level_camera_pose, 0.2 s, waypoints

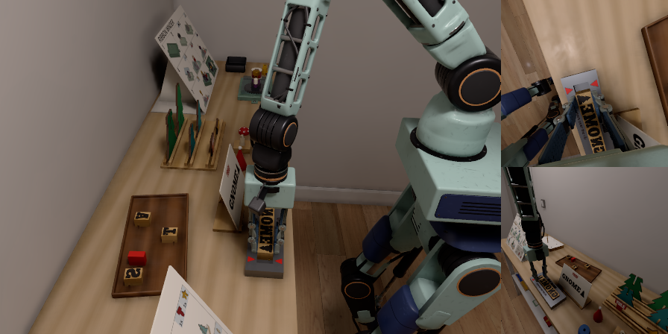R 52 643 641, 0 100 0, -100 0 6, 33. Base. Camera 1489, 2 57 82, 100 -3 0
R513661410500600500400500506033 B500500500

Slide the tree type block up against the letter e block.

R513661411500600500400500506050
